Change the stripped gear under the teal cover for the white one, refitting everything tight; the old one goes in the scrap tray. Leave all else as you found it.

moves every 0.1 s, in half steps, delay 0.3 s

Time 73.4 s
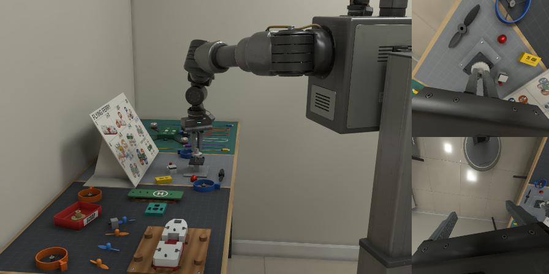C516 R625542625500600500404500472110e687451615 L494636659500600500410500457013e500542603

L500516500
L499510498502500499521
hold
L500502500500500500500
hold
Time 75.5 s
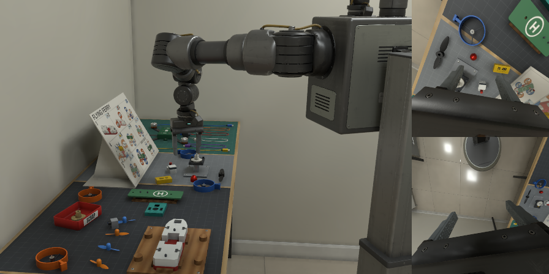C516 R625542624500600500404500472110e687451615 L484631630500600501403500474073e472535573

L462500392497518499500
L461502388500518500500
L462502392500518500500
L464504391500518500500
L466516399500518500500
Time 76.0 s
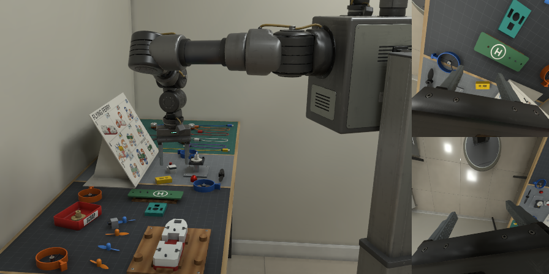C516 R625542625500600500404500472110e687451615 L474631601500600500400500491073e462533546

L470534408498516501500
L478550435498512501500
L485560458
L493552481500504500500
L497538495
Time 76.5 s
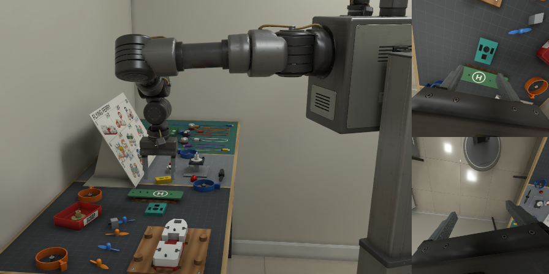C516 R625542624500600500404500472110e687451615 L466636576500600500400500506073e460535524

hold
L500506500
hold
hold
hold
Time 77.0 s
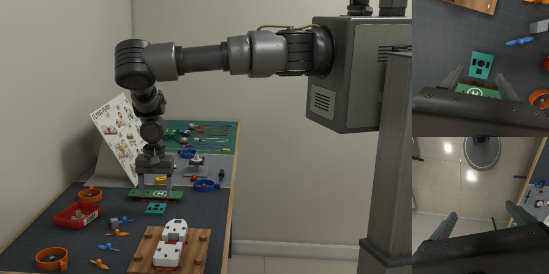C516 R625542625500600500404500472110e687451615 L464646572500600500400500509073e460537525

L501520502
L501540502e500510524
L502552499e501512530
L500548500e503520530
L500536500
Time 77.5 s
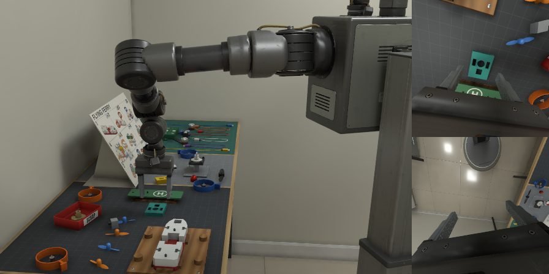C516 R625542624500600500404500472110e687451615 L464647572500600500400500509073e460538525

L500520500
L500508500500500500500
hold
hold
L502498499500500500460
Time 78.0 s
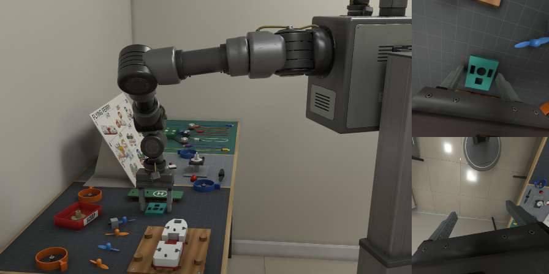C516 R625542625500600500404500472110e687451615 L464658572500600500400500508073e461542531

L502500499500500500460
L500500500500500500460
L500500500500500500460
L500500500500500500490
L500500500500500500490
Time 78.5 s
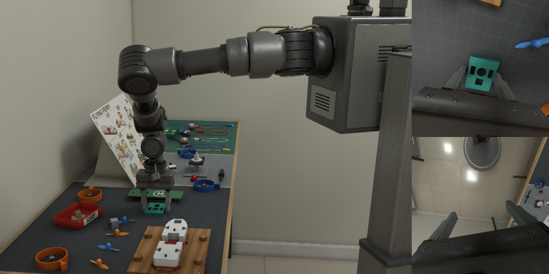C516 R625542625500600500404500472110e687451615 L464658572500600500400500509056e461542531

L500500500500500500490
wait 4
L500490500
L500478500
L501460502
L502442504
L506422513
L509406524
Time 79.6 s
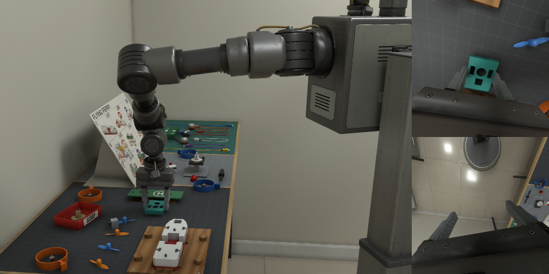C516 R625542625500600500404500472110e687451615 L464655572500600500400500509055e461541530

L517414545
L521432563
L529458586e502482579
L534478601
L537492611
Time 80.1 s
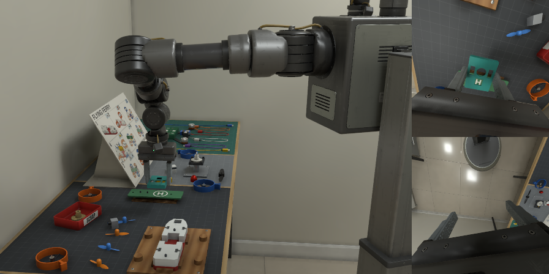C516 R625542624500600500404500472110e687451615 L467634581500600500400500508055e460534528

L537498611
L539500612
L538500608
L539498612
L537498613e552498606
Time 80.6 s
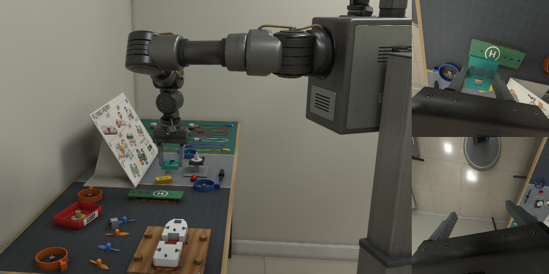C516 R625542625500600500404500473110e687452615 L475631605500600499400500508055e463533550

L537498613
L537500611
L538502610
L538500610
L532504597
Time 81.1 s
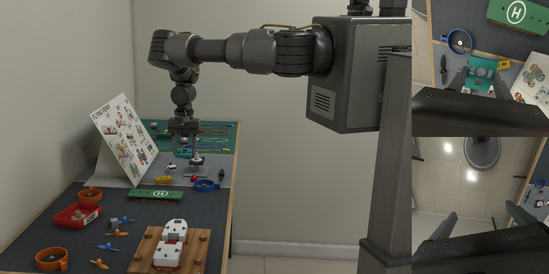C516 R625542625500600500404500472110e687451615 L486631636500600499400500508055e478534583

L527510580
L518514558
L511516532
L501512513
L499504503
